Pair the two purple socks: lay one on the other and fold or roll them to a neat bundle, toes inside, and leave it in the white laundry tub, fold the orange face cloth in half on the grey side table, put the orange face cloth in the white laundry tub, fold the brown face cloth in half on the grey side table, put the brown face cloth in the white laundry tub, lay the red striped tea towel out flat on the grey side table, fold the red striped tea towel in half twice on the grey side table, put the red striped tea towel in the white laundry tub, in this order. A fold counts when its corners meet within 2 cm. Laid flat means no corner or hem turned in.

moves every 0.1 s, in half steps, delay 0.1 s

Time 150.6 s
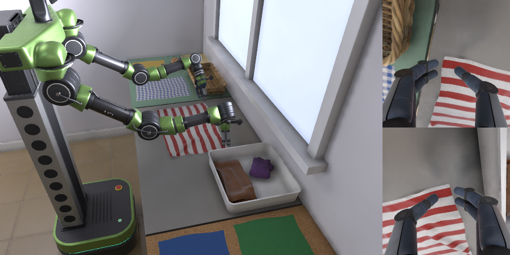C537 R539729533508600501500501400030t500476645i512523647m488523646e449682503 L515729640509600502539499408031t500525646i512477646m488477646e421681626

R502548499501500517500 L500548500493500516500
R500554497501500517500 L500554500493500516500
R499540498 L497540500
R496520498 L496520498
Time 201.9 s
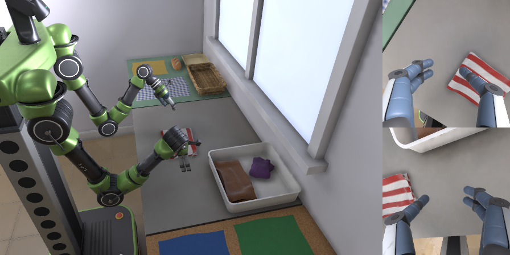C537 R489715483516598513505512401066t500458645i512541646m488540646e415716442 L467707580531592525562501422050t500534645i512467647m488467647e385717554

R473520635499486514500 L518552459486530511500
R476532625499486514500 L520558455480526514500
R480544609496488514500 L523562453477524516500
R482546592496488514500 L522562454477520516500
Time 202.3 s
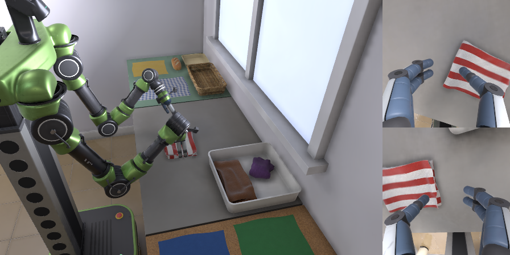C537 R485718507507599512512512401066t500458645i512541646m488540646e419713451 L470716574529595513547498412050t500534645i512467647m488467647e385717554

R486542568496490511500 L518552459480516514500
R489530547498492507500 L512538470485510510500
R493516526 L506518482491506505500
R496506511501498502500 L501506492
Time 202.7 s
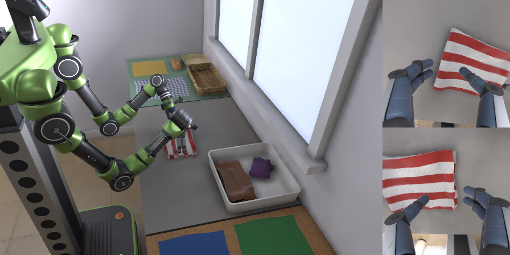C537 R482725520499600510517510402066t500458645i512541646m488540646e420711457 L474725567521598499539491408050t500534645i512467647m488467647e387716554

L499500496
hold
hold
hold
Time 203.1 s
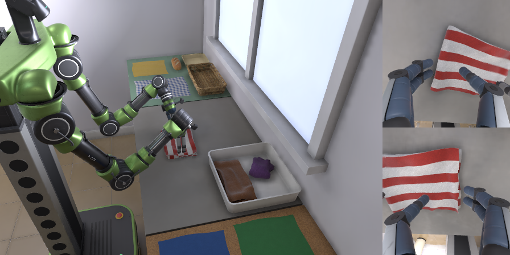C537 R482726522498599510518510402066t500458645i512541646m488540646e421711458 L474726566520598497538489408050t500534645i512467647m488467647e387716554

hold
hold
R499498496 L500498497
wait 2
R499498498
hold
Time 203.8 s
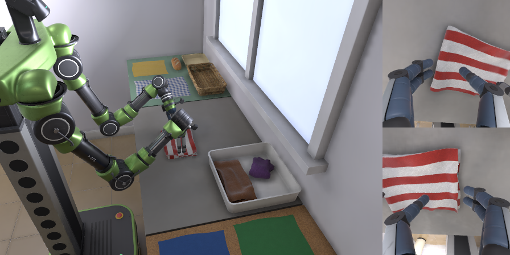C537 R482726521498599510518510402066t500458645i512541646m488540646e421711457 L474726565520598497538489408050t500534645i512467647m488467647e388716554

hold
R499518498 L500520500496506511500
R499540498 L501540502492510522500
R499554498 L503552500489512527500
R499552498 L500548500492510525500
R499538498 L499536498494506515500
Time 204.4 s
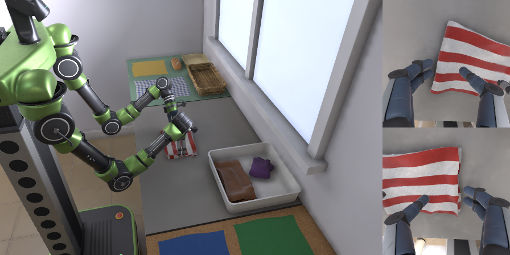C537 R482731522498599510518510402066t500458645i512541646m488540646e419712456 L475731566511599493535490407050t500534645i512467647m488467647e391715556

R496524498 L497524497
R496512498 L499512498
Rt500504500i500496500m500496500 Lt500496500i500504500m500504500
R497502503t500505500i500495500m500495500 L500502497t500495500i500505500m500505500
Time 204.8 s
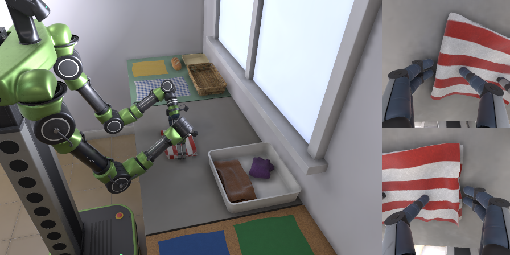C537 R482736522498599510518510402066t500458645i512541646m488540646e417713455 L474736565504599490533489406050t500534645i512467647m488467646e392714556

R498502507t500505500 L502502493t500495500i500505500
R496502511t500505500i500495500m500495500 L502502490t500495500i500505500m500505500
R497502513t500505500i500495500m500495500 L501502489t500495500i500505500m500505500
R497502513t500505500i500495500m500495500 L501500489t500495500i500505500
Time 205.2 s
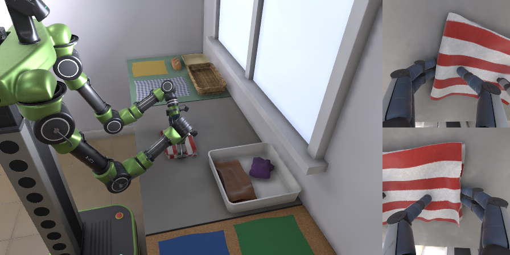C537 R482736522498600510518510402056t500463645i512537646m488536646e418713456 L475737565504599490533490406039t500528645i512472646m488472646e393714556

R497500513t500505500i500495500m500495500 L501500489t500495500i500505500m500504500
R496500511t500505500i500496500m500495500 L503500487t500495500i500504500m500504500
R496500511t500505500i500496500 L501500489t500495500i500504500m500504500
R494500512t500505500i500496501m500496501 L501500489t500495500i500504500m500504500
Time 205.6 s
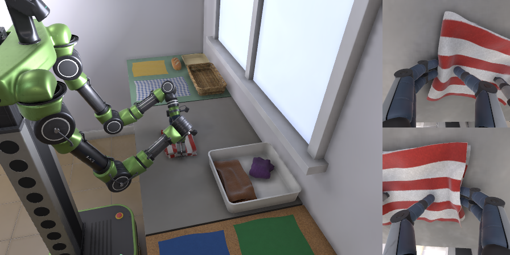C537 R481736524498600510518510402045t500469646i512532646m488531646e418712457 L475737563504599490533490406028t500522645i512478646m488477646e393715556

R496500514t500505500i500496501m500496501 L501500489t500495500i500504500m500504500
R496500514t500505500i500496500m500495500 L502498490t500495500i500504500m500504500
R497500513t500505500i500495500m500494500 L502498490t500495500i500504500m500504500
R496500511t500505500i500495500m500494500 L502498490t500495500i500504500m500504500
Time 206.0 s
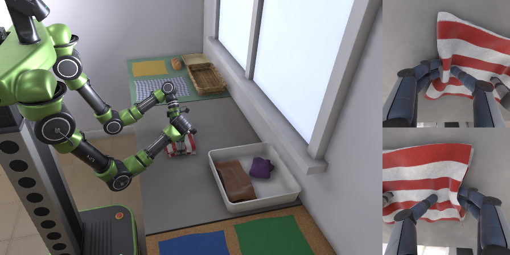C537 R481736527498599510518510402035t500476646i512528647m488527647e418712458 L476737562504599490533489406018t500516645i512482646m488481646e393715555

R496500511t500505500i500495500m500495500 L502500490t500495500i500505500m500505500
R496500511t500505500i500495500m500494500 L502500490t500495500i500505500m500505500
R498500510t500505500i500495500m500494500 L501500489t500494500i500506500m500506500
R498498507t500505500i500495500m500494500 Lt500494500i500506500m500506500
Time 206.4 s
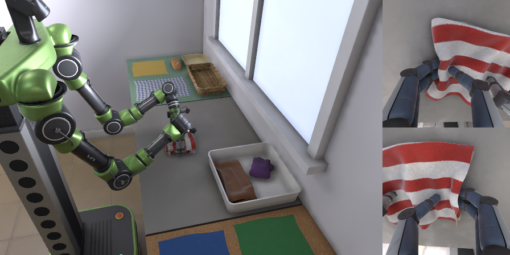C537 R480737529498599510518510402023t500481646i512523647m488521647e418712459 L476737560504599490533489406010t500512646i512485647m488484647e393715555

Rt500505500i500495500m500494500 Lt500493499i500507499m500507499
Rt500505500i500495500m500494500 Lt500493499i500508499m500507499
R499496498t500505500i500495500m500494500 L499498498t500498499i500508499m500508499
R499476498t500506500i500494500m500494500 L497478500502498496500i500508499
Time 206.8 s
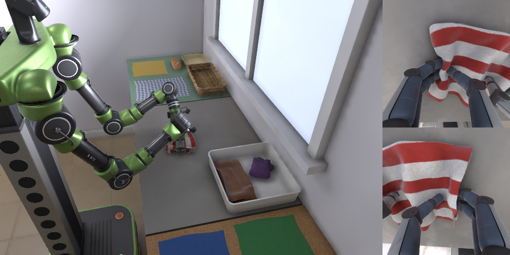C537 R480737530498599510518510402013t500487646i512518647m488515647e418711459 L477736559504599490533489406003t500508646i512488648m488488648e393715554

R499454496t500506500i500494500m500493500 L497458500504494492500t500494498i500505498m500505498
R499440496t500506499i500494499m500493499 L496442501506492488500t500488495i500508496m500507496
R499442496t500507500i500494500m500492499 L496442501506492488500t500483493i500511495m500510495
R499460498t500503499i500494499m500492498 L497460500502494490500t500483492i500513494m500512495
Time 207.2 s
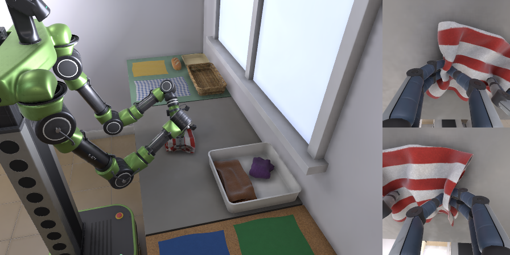C537 R480731529498599510518510402001t500492646i512512647m488509648e420711460 L477731560508599492535489407000t500508647i512491648m488490648e393715554

Ri500493499m500496498 Lm500512495
R499494498t500502498i500492499 L499494498
Ri500492499
Ri500491499
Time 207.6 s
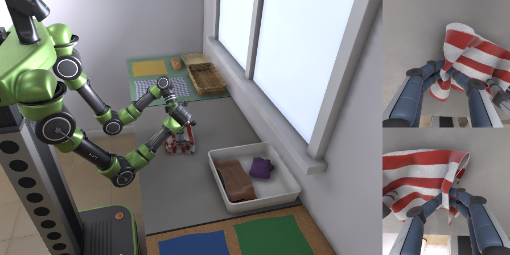C537 R480726529498599510518510402001t500491647i512509648m488508648e421710461 L477726560512599493537489408000t500507646i512491648m488490647e392715554

Rt500507497i500495497m500494498
Rt500513494i500492495m500490496
Rt500518491i500488493m500487494
Rm500486494
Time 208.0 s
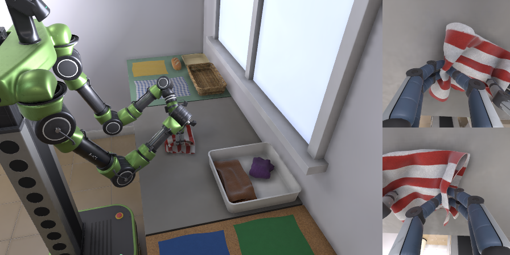C537 R480726529498599510518510402000t500490647i512507648m488508648e421710461 L476726560512599493537489408000t500507646i512491648m488490647e392715554

Rt500517492
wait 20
R498500501 L498500501
R496508511 L496508514
R495516525 L491518528
R492524535 L489526537500500503500
R492526538 L490530539499502506500
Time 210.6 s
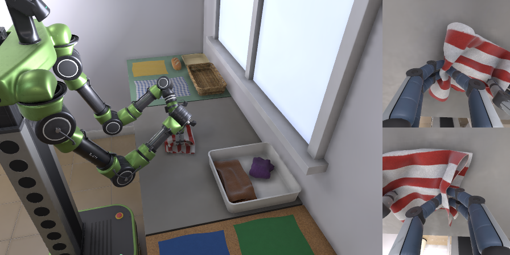C537 R480728531498599510518510402000t500491646i512507648m488508648e421710461 L476728562512599493537489408000t500507646i512491648m488490647e392715555

R492528535 L493530536499502508500
R492528532 L492528532498502510500
R493524523 L495522525496502511500
R494518518 L494516518496502508500
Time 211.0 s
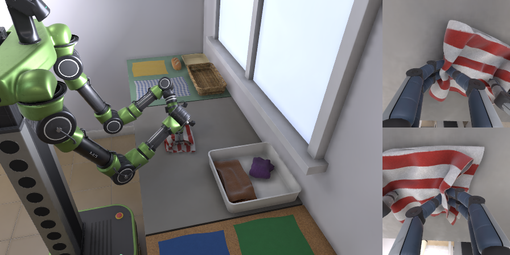C537 R479732537498599510518510402000t500491646i512507648m488508648e420709464 L475733568508599492537490407000t500507646i512491648m488490647e392715557

R496510508
hold
hold
R499500498
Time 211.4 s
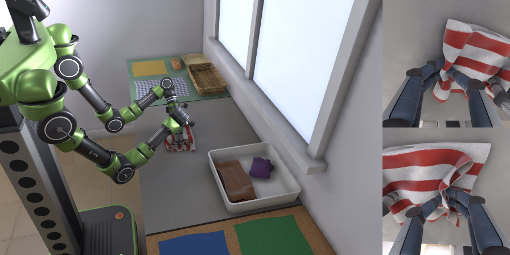C537 R479735540498599510518510402000t500491646i512507648m488508648e420709464 L474735571504599490536489407000t500507646i512491648m488490647e393714558

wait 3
R497500503496502498500
R496500508493502498500m500487494
R495500509490502498500t500505497i500498498m500498498
R497500505492502499500t500483500i500519500m500518500
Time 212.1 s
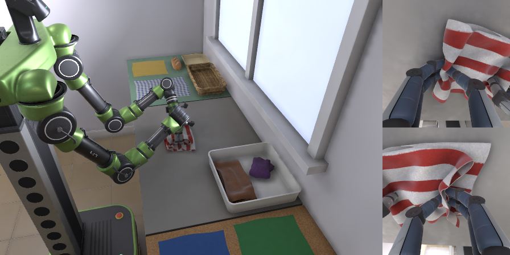C537 R478735540499600508517509402000t500491646i512507648m488508648e420709465 L474735571504599490536489407000t500507646i512491648m488490647e393714558

R497500500t500468500i500530500m500530500
R499500493497500500500t500470500m500527500
R501500489t500478499i500520499m500520499 L499498498
R501500486t500487498
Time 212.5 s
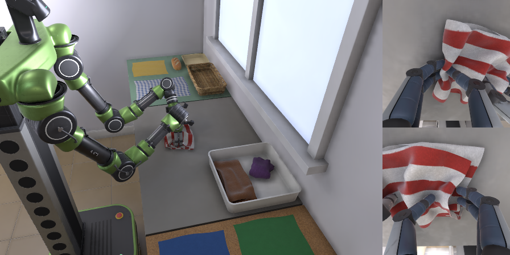C537 R478735541499600505517505401041t500470647i512528648m488528648e420708466 L474735571504599490536489407000t500507646i512491648m488490647e393714558

R501500486t500491498m500505499
R501498486
R501498486t500501500
R500498484t500504501
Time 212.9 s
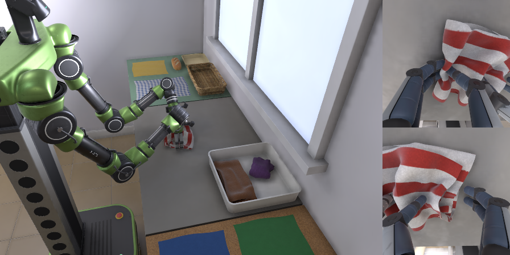C537 R479735539499600504517504402072t500452644i512542647m488542647e420709465 L474735571504599490536489407000t500507646i512491648m488490647e393714558

R500500484
R500500484t500503501
R501500486
R500498487
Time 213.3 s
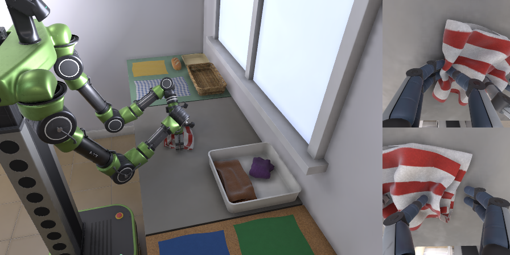C537 R479735536499600504517504402069t500456645i512542647m488542647e420709464 L474735571504599490536489407000t500507646i512491648m488490647e393714558

R500498487
R500498487
R500500487
R500500490
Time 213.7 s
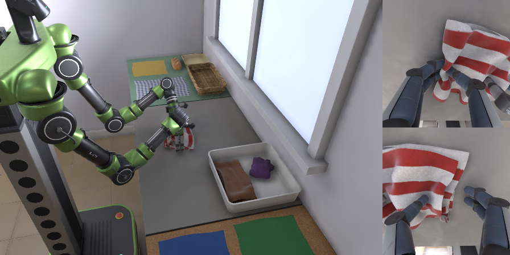C537 R479735535499600504517504402068t500457646i512542647m488542647e420710463 L474735571504599490536489407000t500507646i512491648m488490647e393714558

hold
hold
hold
R498500504 Lt500483491m500513494
R496502511 Lt500482491i500514493
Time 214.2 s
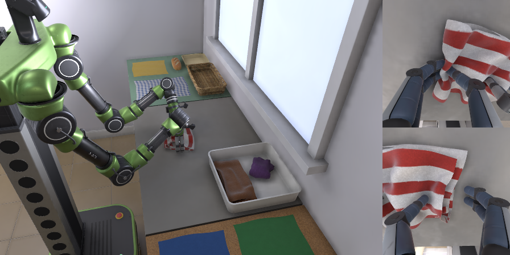C537 R479736533499600504517504402068t500457646i512542647m488542647e419710463 L474735571504599490536489407000t500507646i512491648m488490647e393714558

R496504511 Lm500514494
R496508508
hold
Rt500504500i500496500m500496500
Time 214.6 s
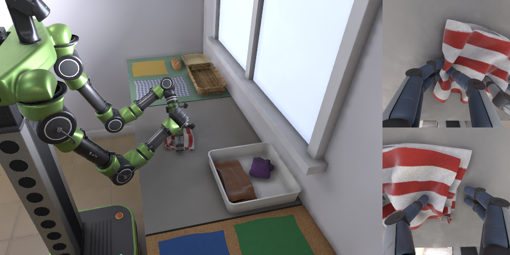C537 R479736535499600504517504402068t500457646i512542647m488542647e419710463 L474735571504599490536489407000t500507646i512490648m488490647e393714558

R498502501t500505500i500495500m500495500
R497502505t500505500m500495500
R498500510t500505500i500495500m500495500
R496500511t500505500i500495500m500495500
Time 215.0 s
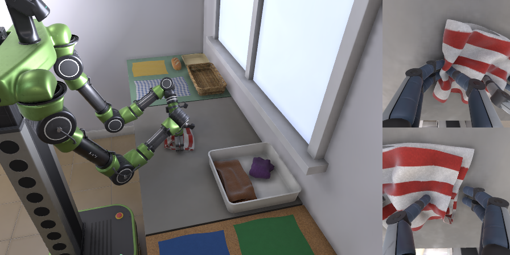C537 R479737536499600504517504402060t500461646i512539647m488538647e419710464 L474735571504599490536489407000t500507646i512490648m488490647e393714558

R498500510503500500500t500505500i500495500m500495500
R498500510t500505500i500495500m500495500
R498500510506500501500t500505500i500495500m500495500
R496500511t500505500i500495500m500495500
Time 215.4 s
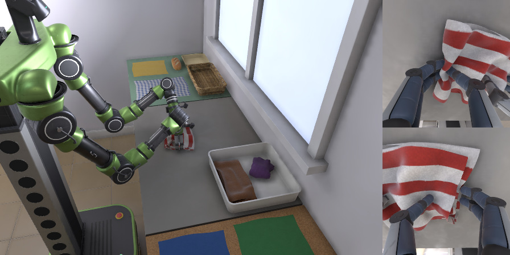C537 R479737538499600505517505402049t500468646i512535647m488533647e420709464 L474735571504599490536489407000t500507646i512490648m488490647e393714558

R496500511506500501500t500505500i500495500m500495500
R496500511506500501500t500505500i500495500m500495500
R496500511507500502500t500505500i500495500m500495500
R496500511507500502500t500505500i500495500m500495500
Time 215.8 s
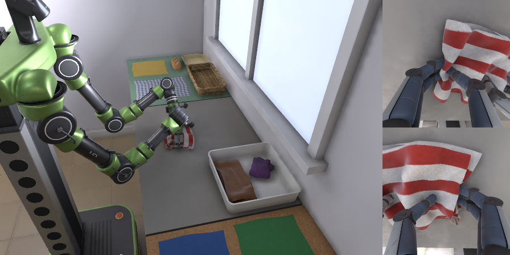C537 R478737539499600507517507402039t500473646i512530647m488528647e420709465 L474735571504599490536489407000t500507646i512490648m488490647e393714558

R495500509507500502500t500505500i500495500m500495500
R496500508508500501500t500505500i500495500m500495500
R496500508508500501500t500505500i500495500m500495500
R498500510508500501500t500505500i500495500m500495500
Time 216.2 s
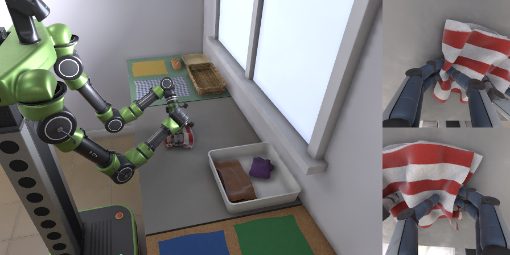C537 R478737542498599511517511402027t500479646i512526646m488522647e419709465 L474735571504599490536489407000t500507646i512490648m488490647e393714558

Rt500505500i500496500m500495500
Rt500505500i500496500m500495500
R497500500503500500500t500505500i500496500m500495500
R499496498t500505500i500496500m500494500 L499496498
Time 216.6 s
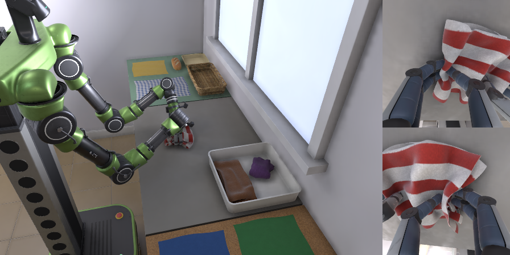C537 R478737543497599515517515403015t500486646i512520646m488516647e419710464 L474735571504599490536489407000t500507646i512490648m488490647e393714558

R500476497499500498500t500506500i500496501m500494500 L497480500502500496500
R500454497494500499500t500506499i500495500m500494499 L497460503505498491500
R499440496492500499500t500506500i500495500m500493500 L495448504506498488500
R499442496492500499500t500506499i500494499m500493499 L495450504506496488500
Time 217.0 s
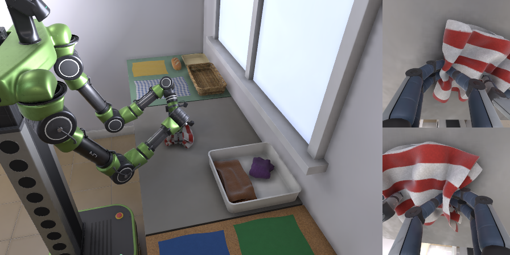C537 R478734543498599514517514402005t500491646i512516647m488511647e420709465 L474733571506599491536489407000t500507646i512490647m488490647e393714558

R499460496t500506499i500494499m500493499 L496466501
Rt500502498i500493499m500491498
R497492497m500496498 L499494498
Rt500503498i500493499
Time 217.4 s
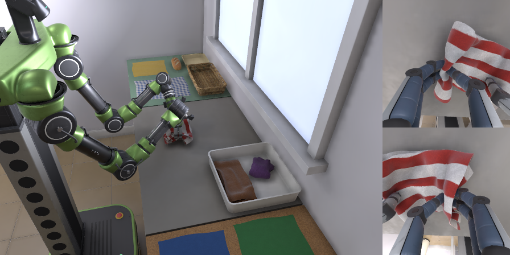C537 R478726543498599510517511402002t500492647i512513647m488509649e422707467 L474726572512599493537490408000t500507646i512490647m488490647e392714558

Rt500503499i500493499
Ri500493499
Ri500492499
Ri500492499 L499498498
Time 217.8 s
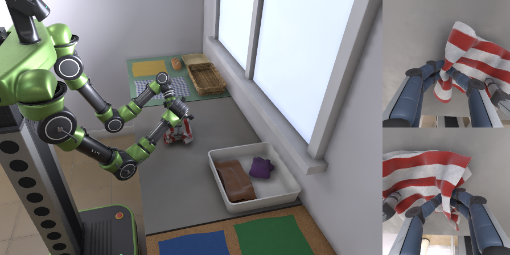C537 R478726543498599510517511402002t500490647i512509648m488509648e422707467 L474726572512599493537490408000t500507646i512490647m488490647e392714558

Rt500506498i500495498m500496499
Rt500512495i500491496m500491497
Rt500518491i500487493m500487494
Rt500520490i500485492m500485493
